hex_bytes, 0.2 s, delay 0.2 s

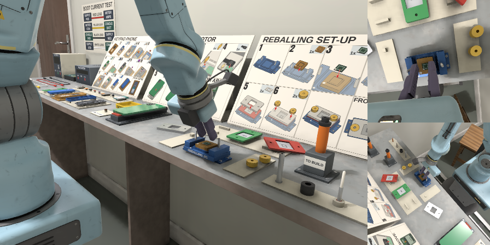R 60 186 573, 37 87 34, 69 -1 -73, 21. Camera 237, 0 27 96, 100 -2 0

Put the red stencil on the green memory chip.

81781F77D7F77FB7FC72C
